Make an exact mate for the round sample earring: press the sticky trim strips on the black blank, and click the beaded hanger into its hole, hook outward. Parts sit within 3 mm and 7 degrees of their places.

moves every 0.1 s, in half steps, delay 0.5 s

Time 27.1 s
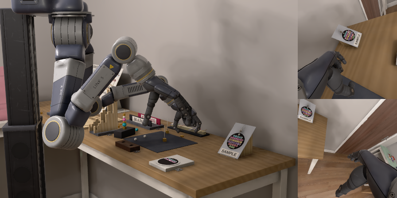C510 R513567537500600500599500510096t515488623i521606624m504606625r487607622l472604602e439574537 L542611677503600499401503511039t515490615i515416616m506456574r490460566l478460559e440579670

L531500581502464498500
L529502579502464498500
L527506577502464498500
L524512567502470498500
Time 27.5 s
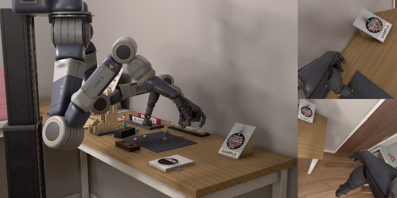C510 R513567537500600500599500510096t515488623i521606624m504606625r487607622l472604602e439574537 L549611693503600500401503486039t515490615i515416616m506456574r490460566l478460559e448578672

L518516553502476498500
L511520534500484500500
L505522518500492500500
L502514508
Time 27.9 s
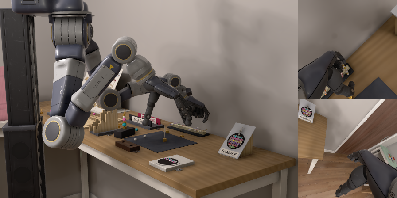C510 R513567537500600500599500510096t515488623i521606624m504606625r487607622l472604602e439574537 L557612714504600501410504456039t515490615i515416616m506456574r490460566l478460559e458575675

hold
hold
hold
L498498498
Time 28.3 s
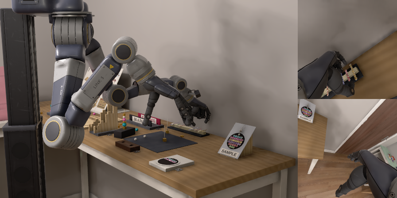C510 R513567537500600500599500510096t515488623i521606624m504606625r487607622l472604602e439574537 L561616724504600502418504442039t515490615i515416616m506456574r490460566l478460559e465571678

L498500498
L502506500500498500500
L508514500
L508518500
L504522500
L500520500502500498500
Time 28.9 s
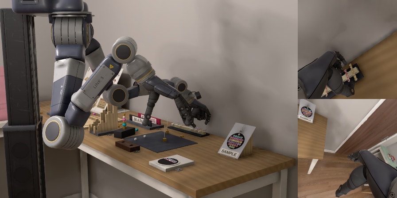C510 R513567537500600500599500510096t515488623i521606624m504606625r487607622l472604602e439574537 L561617724504600502419505442039t515490615i515416616m506456574r490460566l478460559e466571678

L498514500
L498508500500500500500
hold
hold
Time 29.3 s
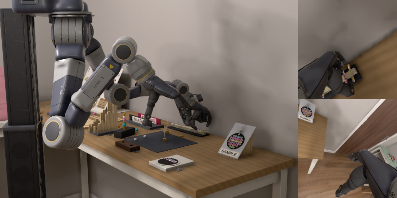C510 R513567537500600500599500510096t515488623i521606624m504606625r487607622l472604602e439574537 L563621724504600502419504441039t515490615i515416616m506456574r490460566l478460559e467570679

hold
L498502502498500502500
L498502502496500504500
hold
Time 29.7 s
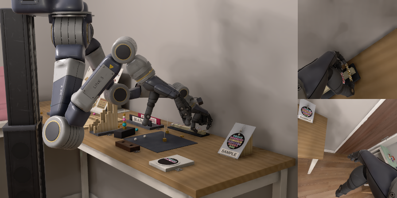C510 R513567537500600500599500510096t515488623i521606624m504606625r487607622l472604602e439574537 L563623724504600503419505441039t515490615i515416616m506456574r490460566l478460559e467570679

hold
L498502500500500502500i501504494
Lt500497500i500502500
Lt500494500i500505501m500500498r500500498l501500498
Lt500493499i500506502m500500497r500500497
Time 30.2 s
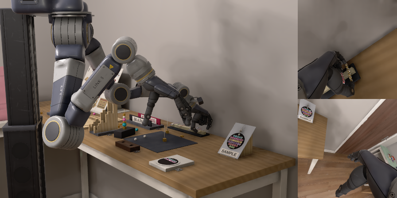C510 R513567537500600500599500510096t515488623i521606624m504606625r487607622l472604602e439574537 L563623724503600502419504441039t515491615i515416616m506456574r490460566l478460559e468570679

L496500500m500500497l501500497
L494492496500502500500i501505499m500500497r500500497
L492484488500506500500i501505499m500500497r500500497l500500498
L485474469500514500500t500495499i501506499m500500497l500500498
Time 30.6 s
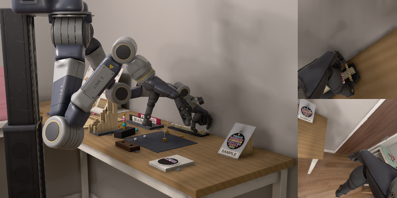C510 R513567537500600500599500510096t515488623i521606624m504606625r487607622l472604602e439574537 L563623724502600502419503441039t515491615i515417613m506456574r490460566l478460559e468569679

L474472447500522500500t501494499m500500497r500500497l500500498
L466476431500530500500
L465482423498534500500m500500497r500499497l500499498
L465488421498536500500
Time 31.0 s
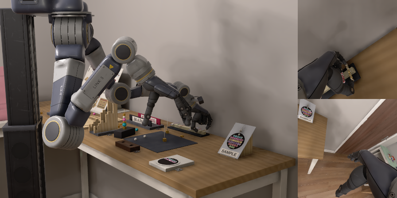C510 R513567537500600500599500510096t515488623i521606624m504606625r487607622l472604602e439574537 L563623724502600501419502441035t515488614i515418615m506456570r490460563l479460556e468570679

L465492421500536502500
L465494421500536502500t500493499m500499498r499499499l500499498
L463496421498536500500
L463496421498534500500
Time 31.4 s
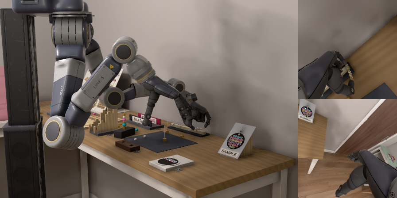C510 R513567537500600500599500510096t515488623i521606624m504606625r487607622l472604602e439574537 L559618716502600502412503452036t515488614i515418615m506456567r491460560l479460554e460574676

L463496421498534502500r500499499
L465496421500536502500
L465498421500536500500
L465498421498534500500
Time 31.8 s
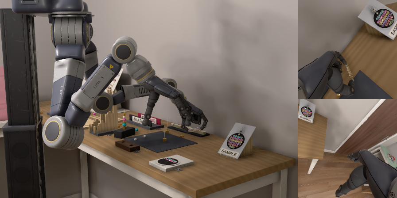C510 R513567537500600500599500510096t515488623i521606624m504606625r487607622l472604602e439574537 L551615698502600501402502478036t516488614i515418615m506456565r491459557l479459552e449577672

L463498423498534502500
L463500423500536502500
L463502421500536500500
L465500421500534500500
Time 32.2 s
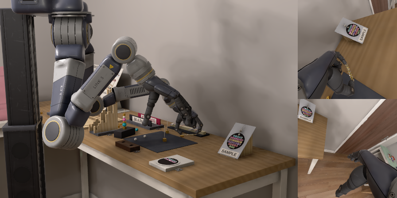C510 R513567537500600500599500510096t515488623i521606624m504606625r487607622l472604602e439574537 L542615677502600500400502509036t516488614i515418615m506455563r490458556l478459551e441579671

L463502421500534502500
L465502421498536500500
L465504421498536500500
L463508423500534500500
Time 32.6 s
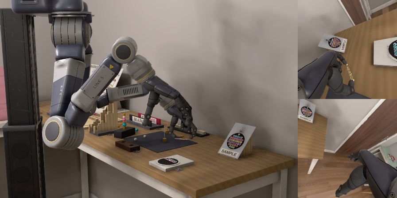C510 R513567537500600500599500510096t515488623i521606624m504606625r487607622l472604602e439574537 L534615659501600500407501536036t516488614i515418615m506455563r490458556l478459551e435580670

L464512427500532500500
L470514437500528502500
L476518449500522500500
L483522467498514500500
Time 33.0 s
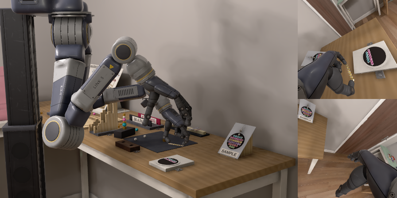C510 R513567537500600500599500510096t515488623i521606624m504606625r487607622l472604602e439574537 L527615641501600500420501560036t516488614i515418615m506455563r490458556l478459551e432580670

L490522486498508500500
L496512496
hold
L498500502500500500500
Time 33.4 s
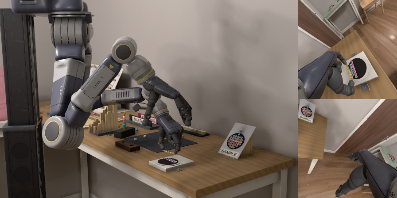C510 R513567537500600500599500510096t515488623i521606624m504606625r487607622l472604602e439574537 L519618625500600500437500577036t516488614i515418615m506455563r490458556l478459551e433580670

hold
hold
L504502504500506500500
L508504508500512500500
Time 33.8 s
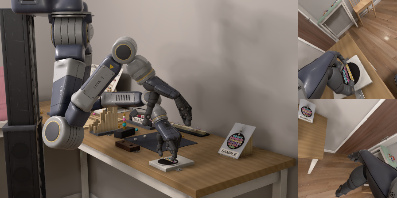C510 R513567537500600500599500510096t515488623i521606624m504606625r487607622l472604602e439574537 L517622620500600500443501582036t516488614i515418615m506455563r490458556l478459551e433580670

L506506506500508500500
L500508502
L498506500t499494499i501507498r500499499
L496506502
L496504502
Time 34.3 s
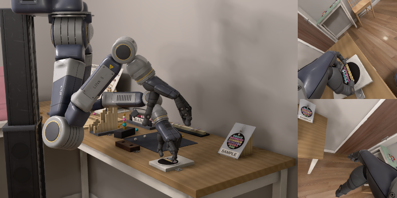C510 R513567537500600500599500510096t515488623i521606624m504606625r487607622l472604602e439574537 L518622621500600500446500584036t516488614i515418615m506455563r490458556l478459551e433580670

hold
hold
Lt500497500i500503500
Lt501500500i500501500
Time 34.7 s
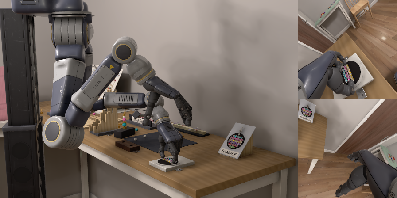C510 R513567537500600500599500510096t515488623i521606624m504606625r487607622l472604602e439574537 L518624621500600500447500585036t516488614i515418615m506455563r490457556l478459551e435580670

L498498502t500501501i500499501
L498490502
L500474510500498500500
L501456526500492500500i500500501m500501503r500501502l500501501
L502450552500484500500t500501500i500499500m500501506r500504503l500502505
L505452578500474500500i500499500m500502507r500501505l500501504
L507458594500468500500m500500506r500501504l500501503
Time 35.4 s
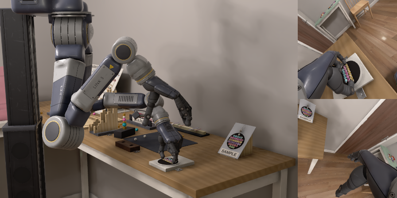C510 R513567537500600500599500510096t515488623i521606624m504606625r487607622l472604602e439574537 L518624621500600500447500585036t515488614i515418615m506455563r490457556l478459551e435580670

L507466600500466500500t500501500m500500505r500500507l501501504
L509472602500466502500r500501505l501501504
L509474602500466502500m500500502r500500504l501500504
L509476602502464500500m500500501
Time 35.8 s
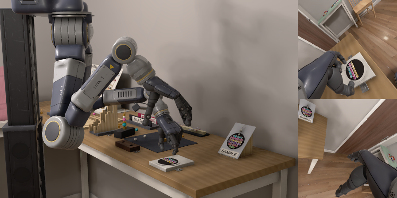C510 R513567536500600500599500510096t515488623i521606624m504606625r487607622l472604602e439574537 L519616627500600500442500581037t515489615i515417616m506456566r490458557l478460552e433580670

L508480604502464500500
L508484604500466500500
L508484604500466500500
L508486604502464500500
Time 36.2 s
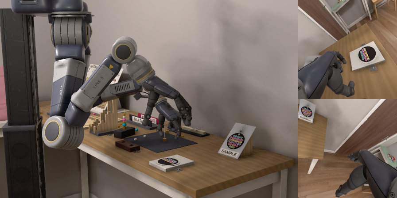C510 R513567537500600500599500510096t515488623i521606624m504606625r487607622l472604602e439574537 L521608649500600499423500564039t515490615i515416616m506457573r490460564l479461558e430580669

L506488604502464500500
L506488604500464500500
L508490604500464500500
L508494604502464500500
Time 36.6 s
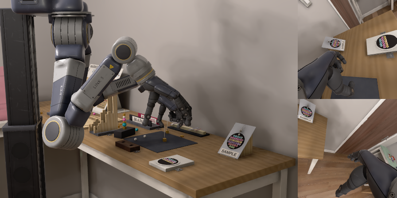C510 R513567537500600500599500510096t515488623i521606624m504606625r487607622l472604602e439574537 L523604672500600499409500541039t515490615i515416616m506457574r490459566l479461559e431580669

L508494604502464500500
L508496604500464500500
L506498606500464500500
L506500604502464500500
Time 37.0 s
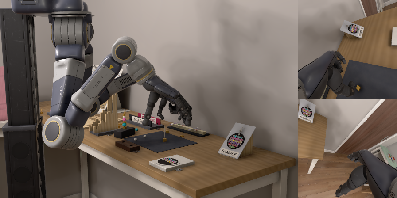C510 R513567537500600500599500510096t515488623i521606624m504606625r487607622l472604602e439574537 L526601695500600499401500514039t515490615i515416616m506457574r490459566l479461559e437579670

L508504604502464498500
L508510604502464498500
L507514602502466500500
L507524596502468500500
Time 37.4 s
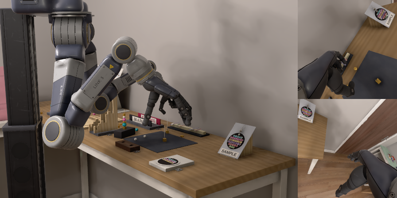C510 R513567537500600500599500510096t515488623i521606624m504606625r487607622l472604602e439574537 L528600719499600499401499486039t515490615i515416616m506457574r490459566l479461559e446578675

L507538588502470500500
L506546568502476500500
L503550542502484500500
L499546518502492500500
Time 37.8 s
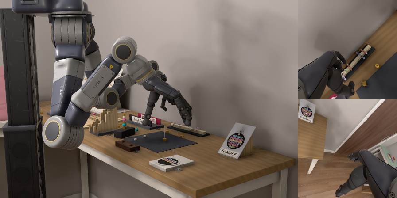C510 R513567537500600500599500510096t515488623i521606624m504606625r487607622l472604602e439574537 L530601739500600499407500462039t515490615i515416616m506457574r490459566l479461559e456575681

L500532504
L498518500
hold
L498502498
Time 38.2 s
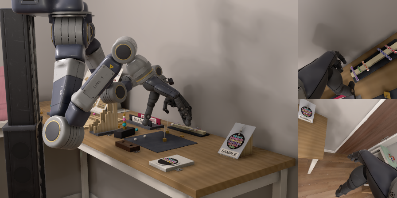C510 R513567537500600500599500510096t515488623i521606624m504606625r487607622l472604602e439574537 L532609762500600499420499440039t515490615i515416616m506457574r490459566l479461559e463570689

hold
hold
hold
hold
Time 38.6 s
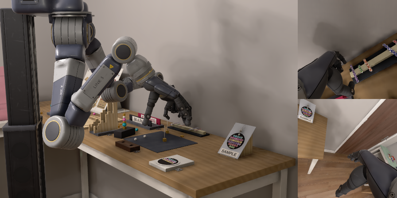C510 R513567537500600500599500510096t515488623i521606624m504606625r487607622l472604602e439574537 L532617764499600499422499437039t515490615i515416616m506457574r490459566l479461559e463570690

L498496498
hold
hold
hold
L500508496500498498500
